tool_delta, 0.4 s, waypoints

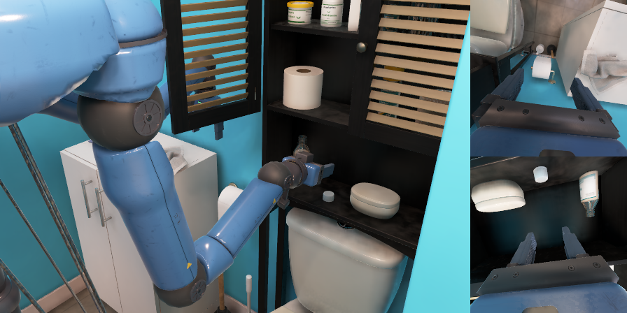R 219 534 1008, 61 26 75, -78 0 63, 54. L -100 544 1278, 0 100 0, -77 0 64, 94. Camera 1576, -1 45 89, 100 2 0

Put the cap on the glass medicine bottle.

R578501528500499500500 L500500579
